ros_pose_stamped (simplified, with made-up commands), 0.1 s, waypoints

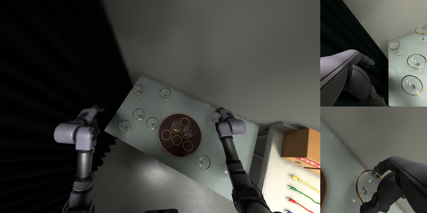R 439 -418 162, 0 0 -100, 97 -23 0, 80, tips 16 0 124, 25 95 125, 5 94 125, -12 43 56, -28 40 51. L 418 320 338, 0 0 -100, -100 0 0, 96, tips 15 12 123, 26 -105 124, 5 -106 125, -11 -40 66, -27 -37 60. Base. Head -3 69. Camera 216 -3 1011, 36 -2 -93, -5 -100 0
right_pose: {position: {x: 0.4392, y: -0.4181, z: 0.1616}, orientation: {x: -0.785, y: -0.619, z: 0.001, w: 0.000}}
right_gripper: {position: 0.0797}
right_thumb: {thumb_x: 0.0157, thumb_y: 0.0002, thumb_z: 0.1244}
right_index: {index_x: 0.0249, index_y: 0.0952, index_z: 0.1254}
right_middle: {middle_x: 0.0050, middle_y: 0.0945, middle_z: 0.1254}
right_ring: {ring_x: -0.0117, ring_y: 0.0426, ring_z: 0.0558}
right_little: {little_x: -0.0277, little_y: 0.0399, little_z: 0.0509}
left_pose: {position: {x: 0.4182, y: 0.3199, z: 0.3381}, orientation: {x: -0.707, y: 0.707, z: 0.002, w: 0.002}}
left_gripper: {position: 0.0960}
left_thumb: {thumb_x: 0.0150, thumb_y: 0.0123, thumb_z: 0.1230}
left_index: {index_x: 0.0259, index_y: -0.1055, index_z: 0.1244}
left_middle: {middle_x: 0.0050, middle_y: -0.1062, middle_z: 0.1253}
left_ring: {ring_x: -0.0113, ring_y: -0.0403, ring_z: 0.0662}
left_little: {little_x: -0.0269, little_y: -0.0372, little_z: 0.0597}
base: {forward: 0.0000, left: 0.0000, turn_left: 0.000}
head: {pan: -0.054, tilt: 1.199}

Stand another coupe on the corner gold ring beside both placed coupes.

right_pose: {position: {x: 0.4444, y: -0.3735, z: 0.1665}, orientation: {x: -0.707, y: -0.707, z: 0.001, w: 0.001}}
right_gripper: {position: 0.0658}
right_thumb: {thumb_x: 0.0160, thumb_y: 0.0167, thumb_z: 0.1259}
right_index: {index_x: 0.0240, index_y: 0.0850, index_z: 0.1265}
right_middle: {middle_x: 0.0050, middle_y: 0.0867, middle_z: 0.1252}
right_ring: {ring_x: -0.0116, ring_y: 0.0426, ring_z: 0.0557}
right_little: {little_x: -0.0274, little_y: 0.0395, little_z: 0.0511}
left_pose: {position: {x: 0.4186, y: 0.3198, z: 0.3374}, orientation: {x: -0.703, y: 0.711, z: 0.000, w: 0.002}}
left_thumb: {thumb_x: 0.0150, thumb_y: 0.0120, thumb_z: 0.1231}
left_ring: {ring_x: -0.0111, ring_y: -0.0400, ring_z: 0.0663}
left_little: {little_x: -0.0267, little_y: -0.0372, little_z: 0.0599}
base: {forward: -0.0002, left: -0.0004, turn_left: 0.000}
head: {pan: -0.069, tilt: 1.199}
